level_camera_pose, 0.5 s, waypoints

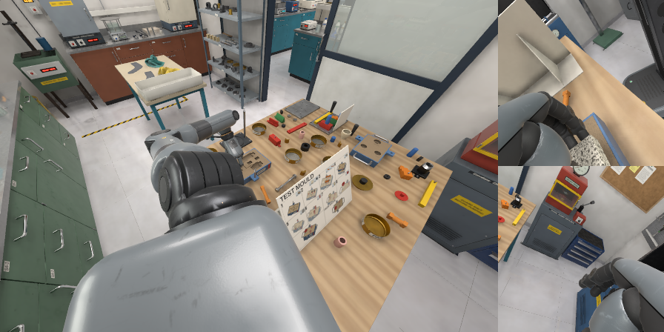R 435 240 -249, 0 100 0, 94 0 35, 96, tips 17 -13 122, 29 106 123, 6 107 125, -18 107 121. L -78 653 565, 0 100 2, -63 -1 78, 35, tips 17 -21 124, 26 -72 125, 6 -72 124, -13 -42 57. Base. Head 70 50. Camera 1599, 0 77 64, 100 0 0
R609560188500600500594500535096t500500500i500500500m500500500r500500500 L481663391500600502437499578035t500500500i500500500m500500500r500500500 B500500500 E500500

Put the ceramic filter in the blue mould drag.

L483668390500600501437499578021t500488498i500506499m500506498r500501500
